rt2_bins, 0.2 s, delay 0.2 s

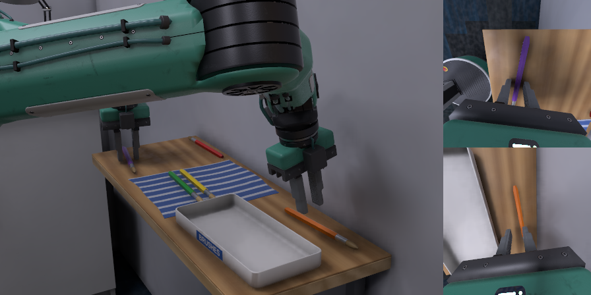R 647 -346 62, 21 -2 -98, 97 -12 21, 24. L 602 200 18, 0 0 -100, 93 -37 0, 27. Base. Camera -39 -978 477, 59 74 -32, 78 -63 -3

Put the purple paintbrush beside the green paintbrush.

0 128 128 128 128 128 128 199 128 128 128 128 128 128 192 128 128 128
